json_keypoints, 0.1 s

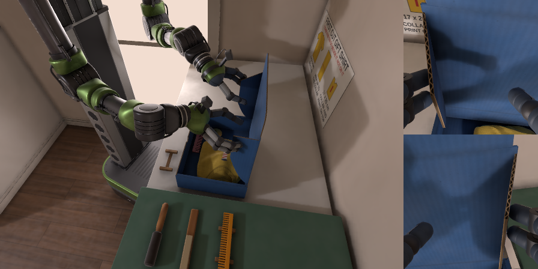R 649 -164 252, 89 29 -34, 30 -95 0, 71, tips 0 -45 145, 12 43 147, -12 43 147. L 596 10 252, 79 29 -54, 35 -94 0, 72, tips 0 45 145, 12 -44 147, -12 -44 146. Base. Camera 773 -562 730, -33 56 -76, 87 49 -2
{"right": {"points": [541.9, -198.8, 293.5, 635.2, -120.9, 252.3, 663.0, -207.8, 252.0], "thumb": [0.0, -45.3, 145.2], "index": [11.5, 43.5, 146.5], "middle": [-11.5, 42.6, 146.5]}, "left": {"points": [501.7, -25.3, 317.0, 612.1, -33.4, 251.8, 580.2, 52.7, 251.8], "thumb": [0.0, 45.2, 145.4], "index": [11.5, -43.7, 146.8], "middle": [-11.5, -43.7, 146.5]}, "base": [0.0, 0.0, 0.000]}

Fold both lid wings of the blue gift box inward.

{"right": {"points": [546.9, -206.8, 293.7, 643.1, -133.0, 252.5, 667.4, -219.2, 252.1], "thumb": [0.0, -45.6, 145.2], "index": [11.5, 39.3, 146.0], "middle": [-11.5, 43.5, 147.0]}, "left": {"points": [501.0, -15.5, 316.4, 611.1, -18.5, 251.1, 577.3, 63.9, 251.1], "thumb": [0.0, 45.5, 145.4], "index": [11.5, -37.9, 146.5], "middle": [-11.5, -44.0, 146.5]}, "base": [0.0, -0.1, 0.000]}
